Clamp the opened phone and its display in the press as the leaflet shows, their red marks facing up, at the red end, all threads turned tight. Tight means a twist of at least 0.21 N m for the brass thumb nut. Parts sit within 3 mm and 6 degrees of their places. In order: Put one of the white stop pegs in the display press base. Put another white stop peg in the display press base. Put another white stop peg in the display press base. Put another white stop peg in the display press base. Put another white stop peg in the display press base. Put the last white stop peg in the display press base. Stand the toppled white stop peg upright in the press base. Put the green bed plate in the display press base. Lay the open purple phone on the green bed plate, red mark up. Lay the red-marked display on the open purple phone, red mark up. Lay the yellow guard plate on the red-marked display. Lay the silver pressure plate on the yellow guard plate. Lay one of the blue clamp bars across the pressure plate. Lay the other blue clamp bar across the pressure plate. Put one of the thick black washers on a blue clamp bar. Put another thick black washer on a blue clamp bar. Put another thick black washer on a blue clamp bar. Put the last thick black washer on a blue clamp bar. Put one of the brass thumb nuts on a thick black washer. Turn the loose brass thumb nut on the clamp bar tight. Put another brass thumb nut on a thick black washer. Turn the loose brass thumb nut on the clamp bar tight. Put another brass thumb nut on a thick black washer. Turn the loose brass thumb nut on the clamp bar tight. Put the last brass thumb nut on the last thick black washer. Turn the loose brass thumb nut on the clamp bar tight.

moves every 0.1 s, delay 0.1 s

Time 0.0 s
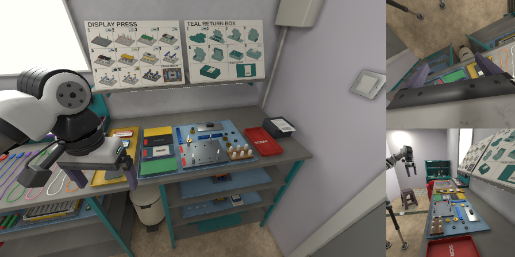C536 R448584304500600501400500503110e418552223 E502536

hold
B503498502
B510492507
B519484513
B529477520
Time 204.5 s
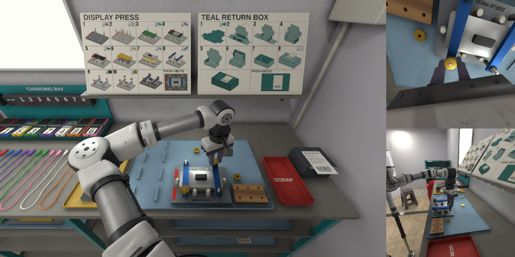C538 R520626353500600500406500465027e439578314 E500538

R499498502501559500500
R499498502501555500511
R499498502501537500500
R499497502501517500500
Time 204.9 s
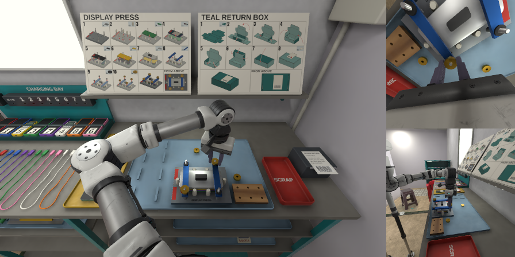C538 R520627353500600500411500545027e439580314 E500538

R499497502501504500500
R499498502501494500500
R500500500500474500500e498501499
R500500500500454500500
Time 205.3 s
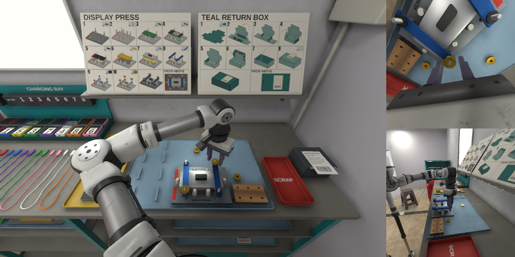C538 R520626353500600501416499555038e439580314 E500538

R500500500500444500500
R500500500500442500500
R500500500500442500500e499496499
R500500500500442500500
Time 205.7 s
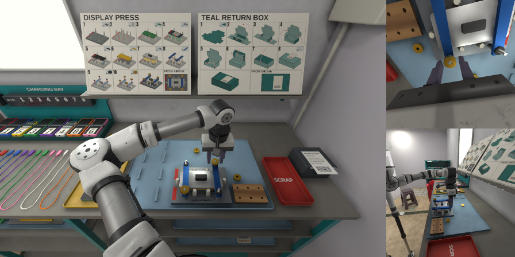C538 R520626353500600501401500485038e439578314 E500538

R500500500500442500500
R500500500500442500500
R500500500500442500500e499496499
R500500500500442500500
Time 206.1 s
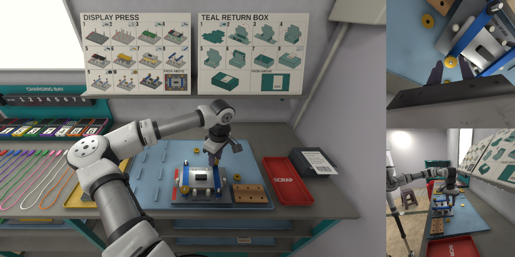C538 R520626353499600501444500417038e439576314 E500538

R500500500500441500500
R500500500500441500500
R500500499500442500500
R500500500501442500500
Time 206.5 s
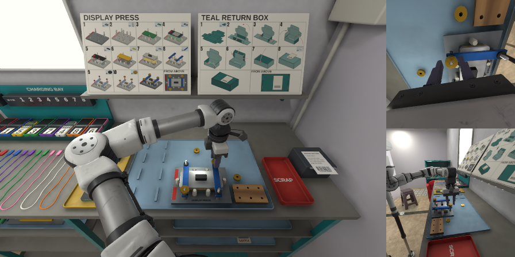C538 R520626353499600500524500403038e439573313 E500538

R500500500501442500500e499493498
R500500500500442500500
R500500500500442499500
R500500500500442500500
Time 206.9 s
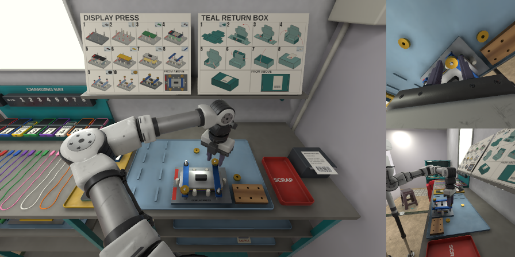C538 R519626353499600501588501453038e439569313 E500538

R500500500500442500500
R501500500500441500500
R500500500500441500500e501490498
R500500500500442500500
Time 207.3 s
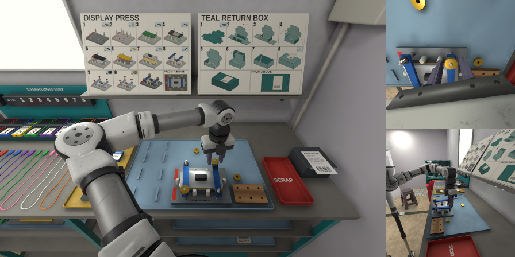C538 R520626353500600501594500534038e440564312 E500538

R500500500500442500500
R500500500500442500500
R500500499500442500500e503487497
R500500500500445500480
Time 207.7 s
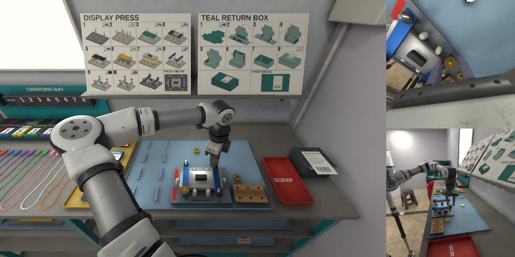C538 R520626353500600501538500592038e441559311 E500538

R500500500500463500500
R500500500500483500500
R500500500500495500500
hold
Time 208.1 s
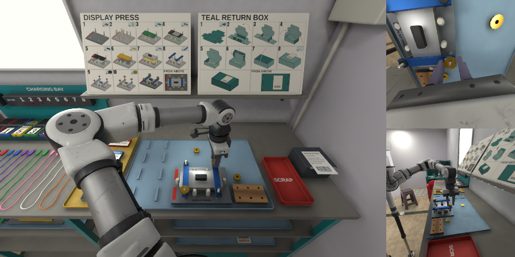C538 R520626353500600500485499599028e442555310 E500538

hold
hold
hold
R499499501500524500500
R499499501501547500500
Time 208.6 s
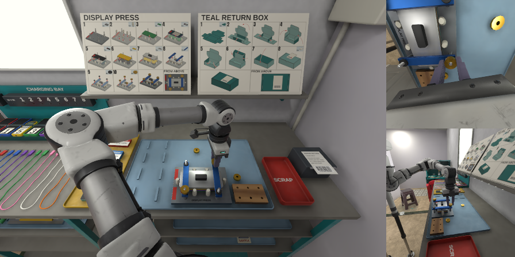C538 R520626353500600501486499599027e442555310 E500538

R499499501501558500500
R499499501500559500500
R499499501500560500500
R499499501500560500500e496518503
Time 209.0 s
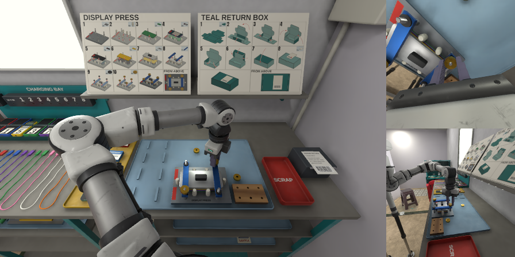C538 R520626353500600501562500579027e440560311 E500538

R499499501500560500500
R499499501500560500500
R499499501500559500500
R499499501500559500500
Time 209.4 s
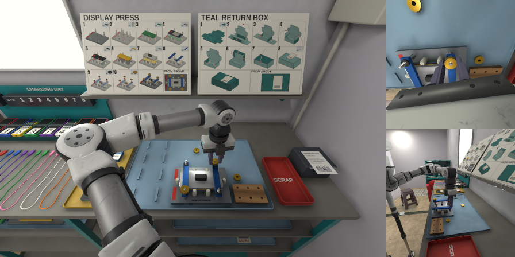C538 R520626353500600501600500506027e439566312 E500538

R499499501500560500500
R498499501500560500500
R498499501500560500500
R498499501500559500500
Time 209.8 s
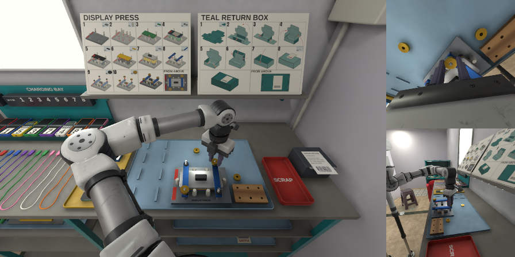C538 R520627353500600501571501430027e439570313 E500538

R498499501500559500500
R498499501500560500500
R498499501500560500500
R498499501501560500500
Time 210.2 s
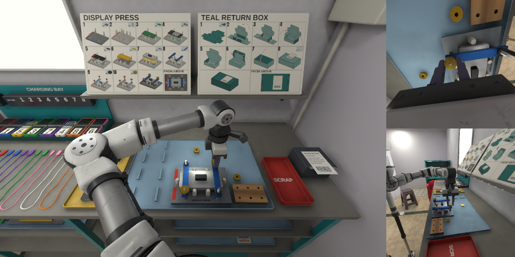C538 R520627353500600501495501400027e439574313 E500538

R498499502501559500500
R498499502501559501500
R498499502501560501500
R498499502501560501500
